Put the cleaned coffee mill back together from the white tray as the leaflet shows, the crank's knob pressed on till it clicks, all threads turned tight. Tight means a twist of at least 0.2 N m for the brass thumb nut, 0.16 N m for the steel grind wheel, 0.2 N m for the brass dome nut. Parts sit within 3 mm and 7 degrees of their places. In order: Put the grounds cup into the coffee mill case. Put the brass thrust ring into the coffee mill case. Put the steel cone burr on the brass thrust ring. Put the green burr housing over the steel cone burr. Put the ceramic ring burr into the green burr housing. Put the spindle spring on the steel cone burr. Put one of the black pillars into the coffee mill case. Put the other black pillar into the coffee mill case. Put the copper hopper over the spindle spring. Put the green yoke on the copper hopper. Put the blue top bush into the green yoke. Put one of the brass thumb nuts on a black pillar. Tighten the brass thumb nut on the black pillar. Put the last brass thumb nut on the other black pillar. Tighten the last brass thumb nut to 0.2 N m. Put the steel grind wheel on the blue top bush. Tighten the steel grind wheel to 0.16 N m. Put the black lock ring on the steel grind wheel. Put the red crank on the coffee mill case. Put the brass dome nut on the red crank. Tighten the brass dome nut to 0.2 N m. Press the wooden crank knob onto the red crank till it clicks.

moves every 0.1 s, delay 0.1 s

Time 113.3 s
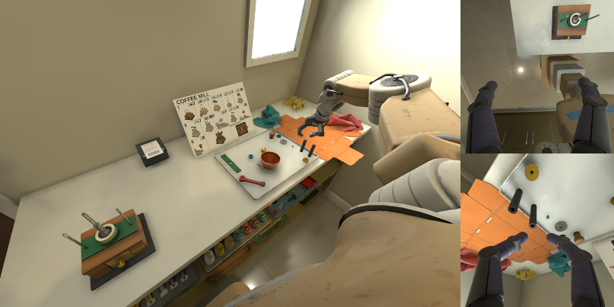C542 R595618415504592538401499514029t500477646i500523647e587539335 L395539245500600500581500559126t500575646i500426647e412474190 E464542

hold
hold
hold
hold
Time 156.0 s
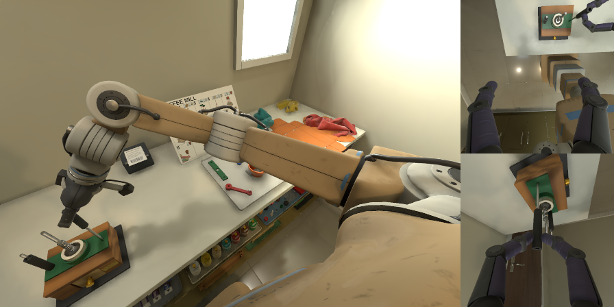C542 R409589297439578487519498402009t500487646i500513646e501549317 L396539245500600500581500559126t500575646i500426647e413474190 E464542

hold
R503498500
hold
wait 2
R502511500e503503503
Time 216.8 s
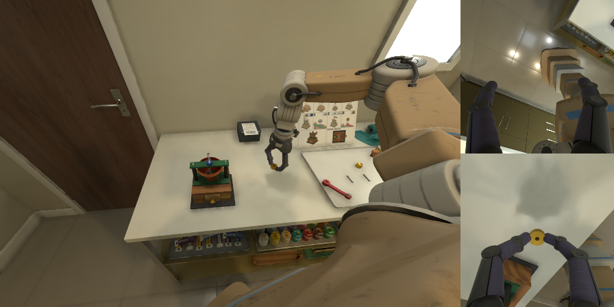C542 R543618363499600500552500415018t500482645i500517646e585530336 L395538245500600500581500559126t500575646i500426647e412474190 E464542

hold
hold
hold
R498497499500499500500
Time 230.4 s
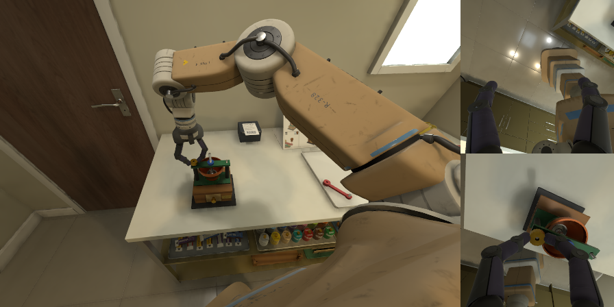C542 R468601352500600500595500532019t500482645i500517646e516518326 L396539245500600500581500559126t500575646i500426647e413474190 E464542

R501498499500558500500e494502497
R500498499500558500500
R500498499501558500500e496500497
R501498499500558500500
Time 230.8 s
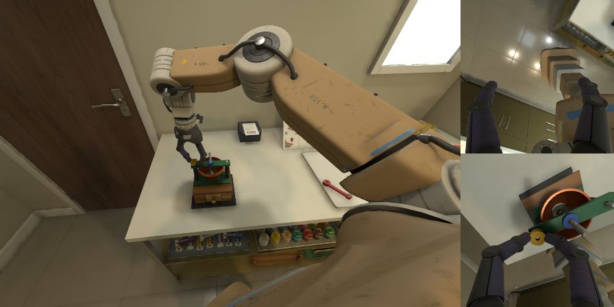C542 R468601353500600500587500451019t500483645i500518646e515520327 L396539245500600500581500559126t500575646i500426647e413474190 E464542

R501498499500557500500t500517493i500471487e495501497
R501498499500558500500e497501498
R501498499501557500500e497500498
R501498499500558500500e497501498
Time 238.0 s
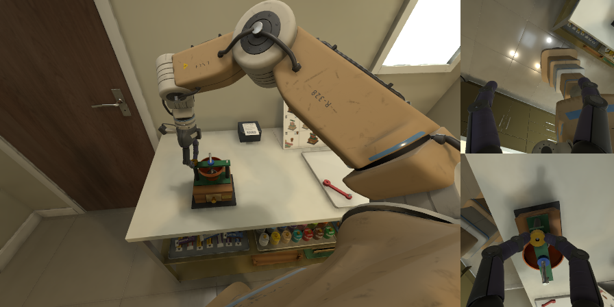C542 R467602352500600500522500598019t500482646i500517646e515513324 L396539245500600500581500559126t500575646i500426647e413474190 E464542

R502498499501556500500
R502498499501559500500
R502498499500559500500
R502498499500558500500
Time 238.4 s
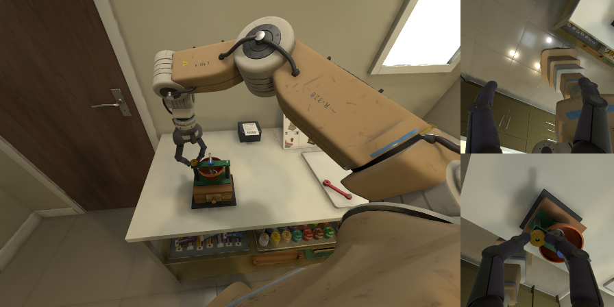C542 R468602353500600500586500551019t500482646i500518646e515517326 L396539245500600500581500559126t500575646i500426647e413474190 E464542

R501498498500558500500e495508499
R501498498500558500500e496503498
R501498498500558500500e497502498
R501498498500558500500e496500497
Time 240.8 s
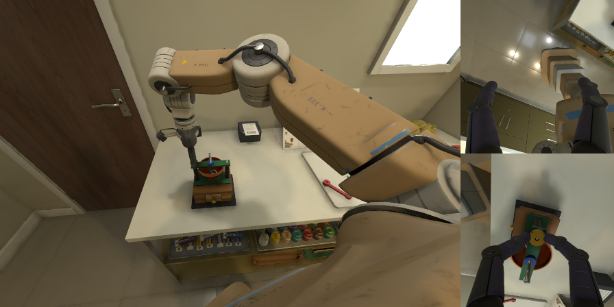C542 R468602352500600499479501598018t500482646i500517646e514522327 L396539245500600500581500559126t500575646i500426647e412474190 E464542

R501498500501507500500
hold
hold
hold
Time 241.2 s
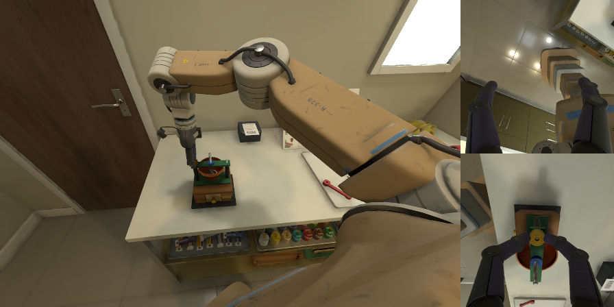C542 R468602352500600500491500600018t500482646i500517646e514524327 L396539245500600500581500559126t500575646i500426647e412474190 E464542

R501497500500498500500t500510497i500486495
R501496500500496500500t500501500i500499500
R501495500500488500500t500498500i500502500e500494497
R501495499501477501500t500496499i500504500
R502496499501461501500t500497499i500504500
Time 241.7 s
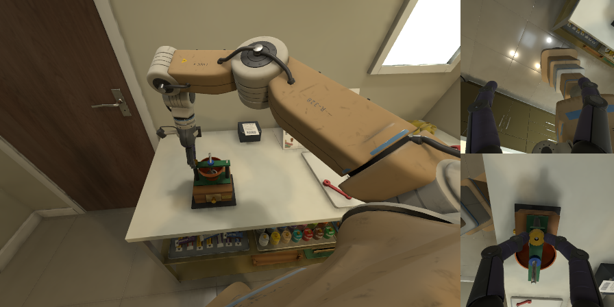C542 R467601353500600499484501599022t500479647i500518646e514522327 L396539245500600500581500559126t500575646i500426647e413474190 E464542

R502498499500448500500
R502499499500441500500i500503500
R501498499500439500500t500499500
R502499499500440500500i500502500
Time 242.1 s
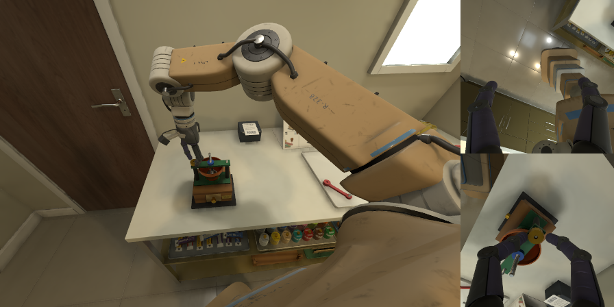C542 R467600353500600500426500567028t500477646i500522646e515519326 L396539245500600500581500559126t500575646i500426647e413474190 E464542

R502499499500441500500
R502499498500441500500e497500498
R502498499500440500500
R502499499500440500500e497504500
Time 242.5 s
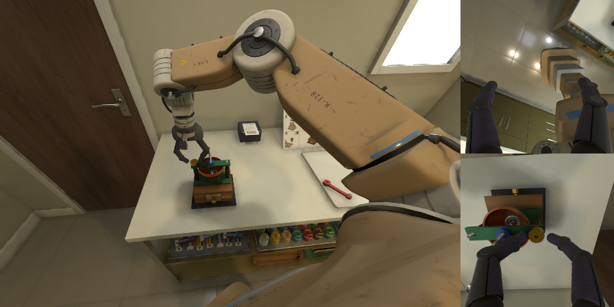C542 R467600353500600500401500487031t500476646i500523646e515516325 L396539245500600500581500559126t500575646i500426647e413474190 E464542

R501499499500439500500
R501499499500441500500e497504499
R502498499500441500500e497504499
R502499499500441500500e499503500
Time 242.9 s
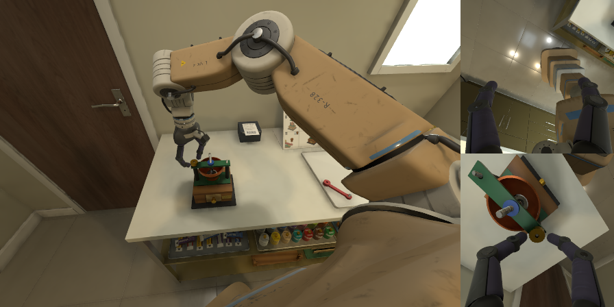C542 R467600353500600500445500416031t500476646i500523646e515516325 L396539245500600500581500559126t500575646i500426647e413474190 E464542

R502499499500440500500e498501499
R502499499500440500500e498501499
R501499499500439500500e498502499
R501499499500441500500e498502499
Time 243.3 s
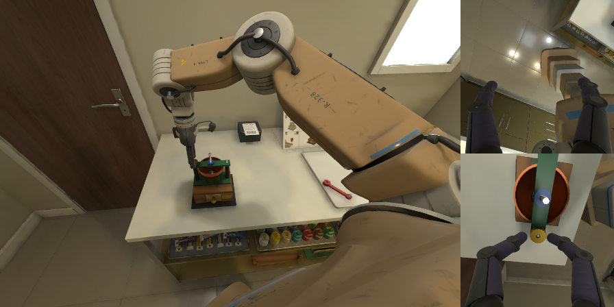C542 R468600353500600500528500404031t500476646i500523646e515516325 L396539245500600500581500559126t500575646i500426647e413474190 E464542

R502499499500440500500e498502499
R502498499500441500500e499503500
R502498499500439500500
R501499499500439500500e498501499
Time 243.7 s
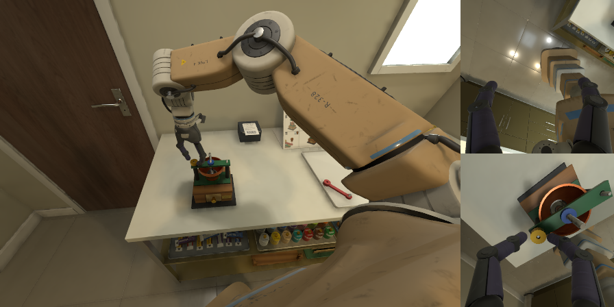C542 R468600353500600500590500457031t500476646i500523646e515516325 L396539245500600500581500559126t500575646i500426647e413474190 E464542

R501499499500440500500e497503499
R502499499500440500500e499504501
R502499499500440500500e499503500
R502499499500440500500
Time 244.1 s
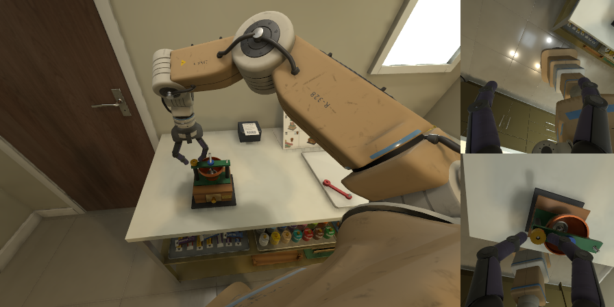C542 R467600353500600500591500542031t500476646i500523646e515516325 L396539245500600500581500559126t500575646i500426647e413474190 E464542

R502500499500440500500
R502501499500441500500
R501503499499445500500
R501502499499465500500
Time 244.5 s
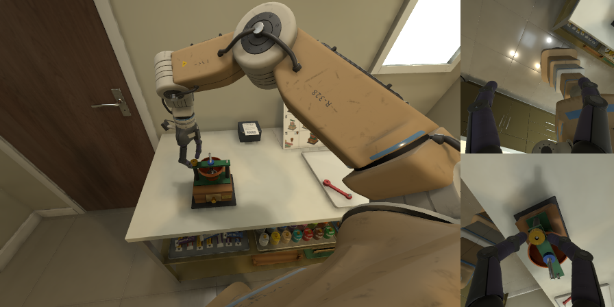C542 R468601353500600500527499596031t500476646i500523646e515513324 L396539245500600500581500559126t500575646i500426647e413474190 E464542

R501499499500486501500
R502498499
hold
Rt500504500i500496500
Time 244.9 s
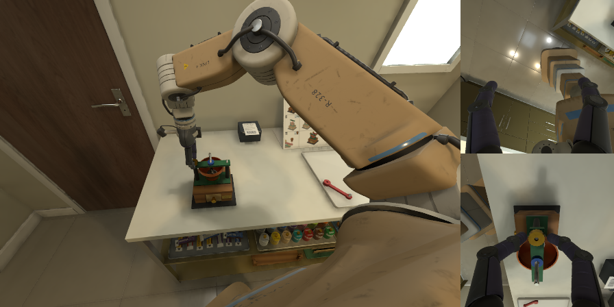C542 R468601353500600500496500600031t500476646i500523646e515512323 L396539245500600500581500559126t500575646i500426647e413474190 E464542

hold
Rt500504500i500496500
Rt500501500i500496500
Rt500499500i500496500
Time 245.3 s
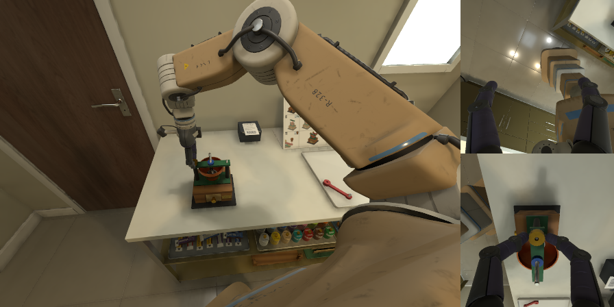C542 R468601353500600500496500600024t500479646i500520646e515512323 L396539245500600500581500559126t500575646i500426647e413474190 E464542

Ri500496500
Rt500504499i500495498
Rt500512496i500485494
Rt500515495i500481492
Ri500481492
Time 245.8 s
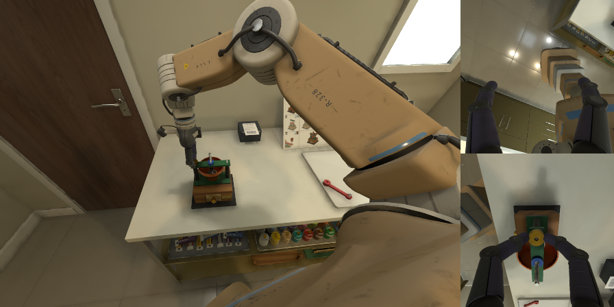C542 R468601353500600500496500600020t500480645i500517646e515512323 L396539245500600500581500559126t500575646i500426647e413474190 E464542

R501499499500502500500t500514495i500480491
R501499499500515500500
R501499499500531500500
R502499499500545500500
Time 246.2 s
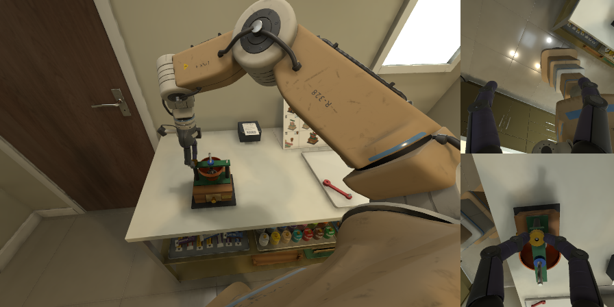C542 R467602353500600500510500600019t500481645i500517646e515512323 L396539245500600500581500559126t500575646i500426647e413474190 E464542

R502499499500554500500t500514495i500478491
R501499499500558500500t500516494i500476489
R501499499500560500500t500518492i500473487
R501499498500560500500
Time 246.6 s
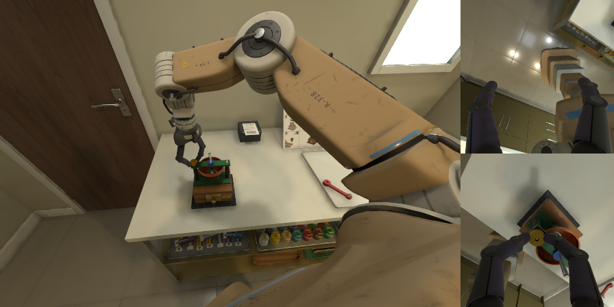C542 R468602353500600500577500564019t500482645i500517646e515516325 L396539245500600500581500559126t500575646i500426647e413474190 E464542

R501499498500559500500
R501498498500559500500t500517493e496507500
R501498498500559500500e495503498
R500499498500559500500e495501497
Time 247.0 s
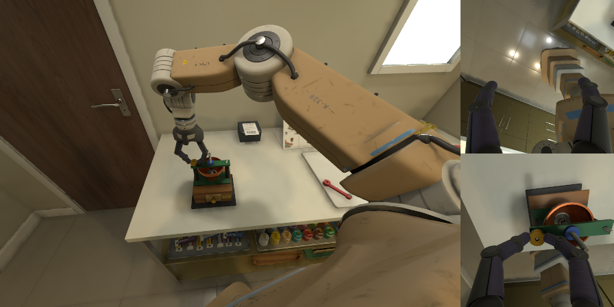C542 R468602352500600500599500484018t500482645i500517646e515520327 L396539245500600500581500559126t500575646i500426647e413474190 E464542

R500499499500559500500
R500498499501559500500e496502498
R500499499501559500500e497500498
R500499499500560500500e497501498
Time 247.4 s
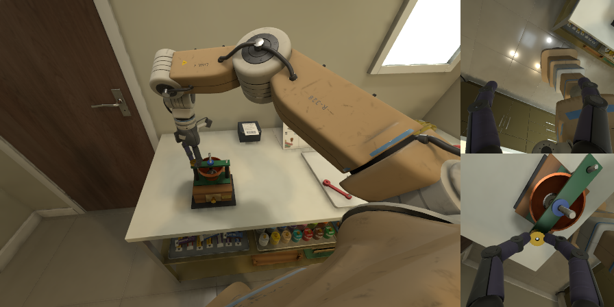C542 R468602353501600500544500410018t500482645i500517646e514520327 L396539245500600500581500559126t500575646i500426647e412474190 E464542

R499499499500559501500e497501498
R499498499500560500500e498501498
R500498500501560500500e497501498
R500499500501560500500e496502498
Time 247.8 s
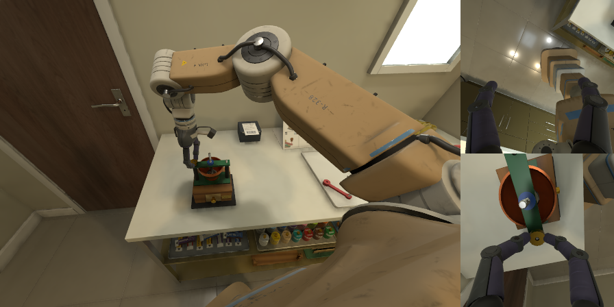C542 R468602352501600499470500405018t500482645i500517646e514520326 L396539245500600500581500559126t500575646i500426647e412474191 E464542

R500499500500558500500e498502499
R500499500500560501500e497502499
R500499500501560501500e498503500
R500499500501560500500e499501499
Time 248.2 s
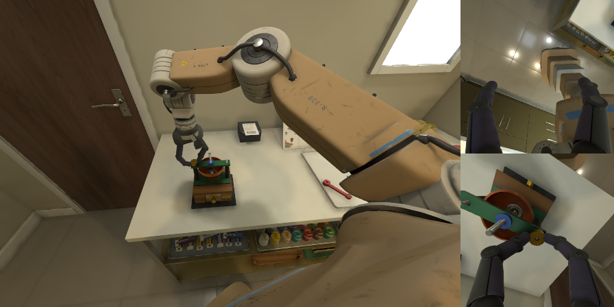C542 R468602352500600500405500470018t500481645i500516646e514520327 L395539245500600500581500559126t500575646i500426647e412474191 E464542

R501499501500559500500e498499498
R501499501500559500500
R501498500500559500500e499503500
R502499500501560500500e501499500
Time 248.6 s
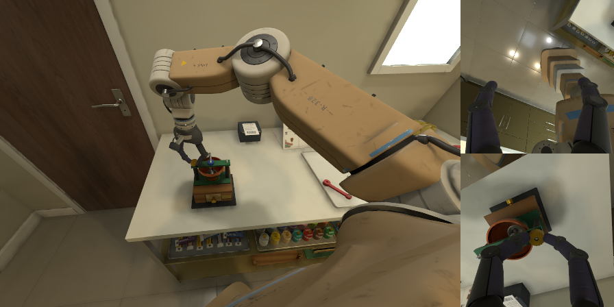C542 R468602352500600499409501542018t500481645i500516646e514521327 L396539245500600500581500559126t500575646i500426647e413474191 E464542

R502499500501559500500
R502499500500560500500e498505500
R502499500500556500500
R502498499500535500500
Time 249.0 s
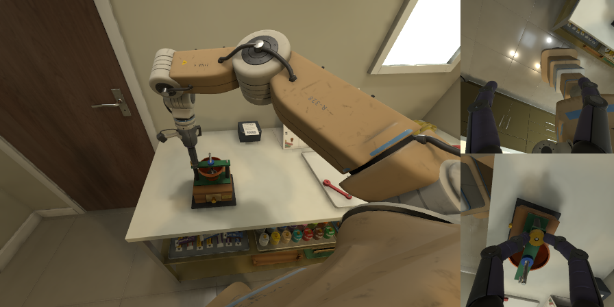C542 R468602353500600499472501596018t500481645i500516646e515521327 L396539245500600500581500559126t500575646i500426647e413474190 E464542

R502499499500514500500
hold
hold
R502498499501499501500t500514494i500480491
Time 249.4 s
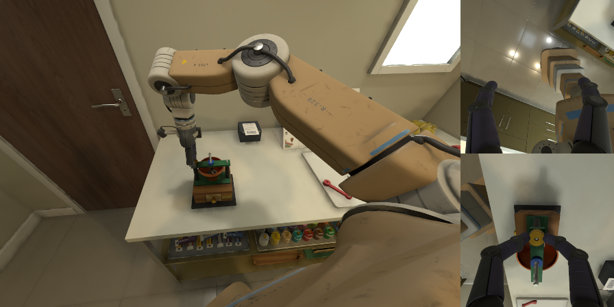C542 R468602353500600499494501600018t500481645i500516646e514522327 L396539245500600500581500559126t500575646i500426647e413474190 E464542

R502498499501497501500t500505499i500493498
R502498499500489500500t500499500i500501500
R502497499500478500500t500497500i500503500
R501498499500463500500t500496500i500504500
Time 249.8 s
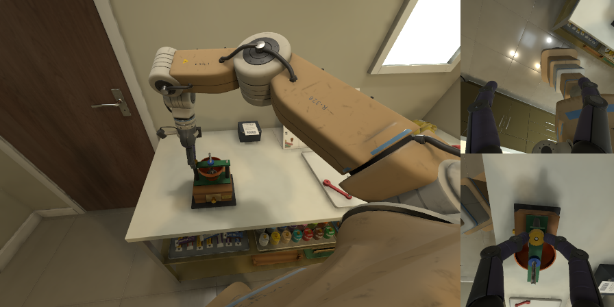C542 R468602353500600500483500599022t500479646i500518646e515522327 L396539245500600500581500559126t500575646i500426647e413474190 E464542

R502498499500449500500
R502498499500444500500i500503500
R502498498500442500500i500503500
R502498498500441500500
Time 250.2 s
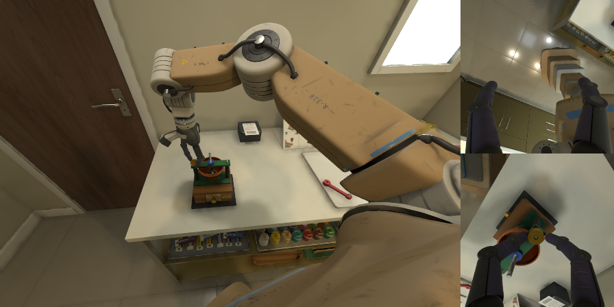C542 R468601353500600500423500564028t500476646i500521646e515519326 L396539245500600500581500559126t500575646i500426647e413474190 E464542

R502499498500441500500i500502500
R501499499500443500500e498500498
R501499499500443500500
R502499499500442500500e497502499
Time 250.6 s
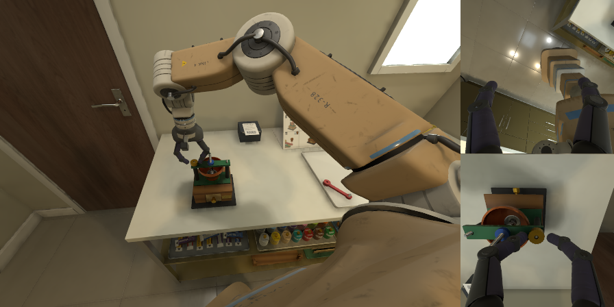C542 R467601353500600500401500484030t500476646i500523646e515516325 L396539245500600500581500559126t500575646i500426647e413474190 E464542

R502498499500441500500e497504500
R502499499500442500500
R502499499500442500500e497503499
R502499499500442500500
